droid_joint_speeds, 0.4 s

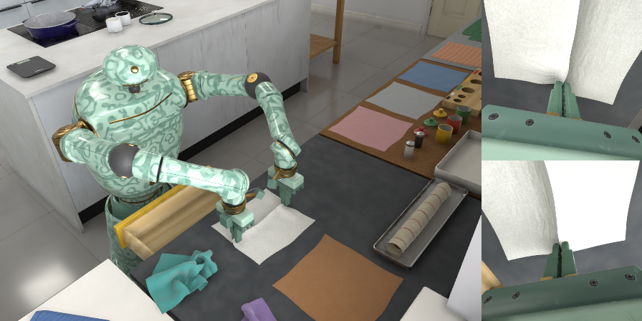R joints 125 2 -126 55 -81 86 -70, 666 -58 803, -1 -1 -100, 100 -4 0, 3. L joints 125 17 -124 63 -87 86 -80, 676 160 803, 0 0 -100, -100 4 0, 2. Torso joints 141. Base. Camera 1319 -639 1734, -58 55 -60, 72 69 -6

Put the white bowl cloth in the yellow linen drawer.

[0.20, 0.01, 0.03, -0.02, 0.03, 0.23, -0.14, 0.95, 0.21, 0.00, 0.01, -0.02, 0.03, 0.24, -0.14, 0.95, 0.000, 0.000, 0.000, 0.000]
